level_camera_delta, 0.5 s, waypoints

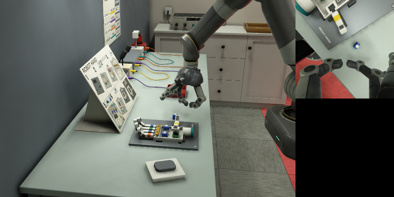R 180 579 1344, 0 100 0, -73 0 68, 9, tips 0 -17 158, 30 124 157, 0 15 160, -30 125 157. Camera 643, 0 38 93, 100 0 0

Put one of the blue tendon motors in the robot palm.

R442507501500505501499t500500500i500500500m500500500r500500500
